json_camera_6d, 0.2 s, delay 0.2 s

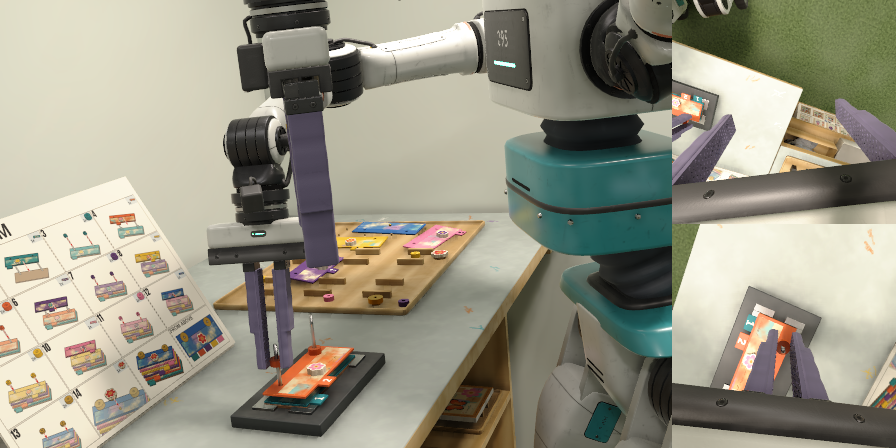R -74 161 1038, 8 100 5, -98 8 18, 16. L -17 5 726, 11 97 23, 8 22 -97, 128. Base. Camera 462, -11 -97 -23
{"right": {"position": [-0.074, 0.161, 1.038], "rotation": [-0.171, 0.062, -0.983, -0.982, 0.075, 0.176], "gripper": 0.016}, "left": {"position": [-0.017, 0.005, 0.726], "rotation": [0.990, -0.129, 0.053, 0.081, 0.225, -0.971], "gripper": 0.128}, "base": [0.000, 0.000, 0.000]}

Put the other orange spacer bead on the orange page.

{"right": {"position": [-0.070, 0.185, 1.044], "rotation": [-0.171, 0.059, -0.983, -0.982, 0.074, 0.175], "gripper": 0.012}, "left": {"position": [-0.017, 0.005, 0.726], "rotation": [0.990, -0.130, 0.053, 0.081, 0.225, -0.971], "gripper": 0.128}, "base": [0.000, 0.000, 0.000]}
